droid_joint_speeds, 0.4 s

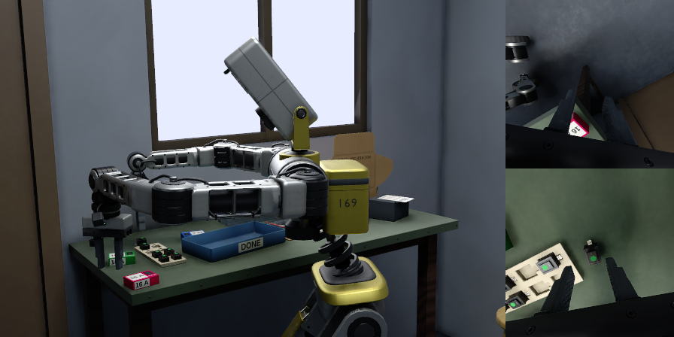R joints 90 56 -91 70 -90 89 -2, 516 -407 71, 0 1 -100, 27 -96 -1, 44. L joints 92 21 -89 76 -88 92 -51, 518 88 102, 0 0 -100, 96 -26 0, 36. Torso joints 332. Base. Camera 213 1512 557, -3 -99 -16, -100 4 -3

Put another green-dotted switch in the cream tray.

[-0.06, -0.03, -0.01, -0.08, -0.01, -0.07, -0.14, 0.60, 0.00, 0.00, 0.00, 0.00, 0.00, 0.00, 0.00, 0.67, 0.000, 0.000, 0.000, 0.000]
